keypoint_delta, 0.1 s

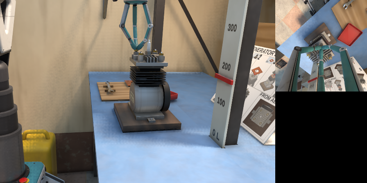R 1 104 893, 6 100 -4, 81 -3 58, 1, tips 0 -6 197, 6 4 197, -6 4 198. Camera 1121, 1 29 96, 100 -5 0

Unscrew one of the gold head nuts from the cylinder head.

R499503501489501488511500510t500490502i508504502m492504501
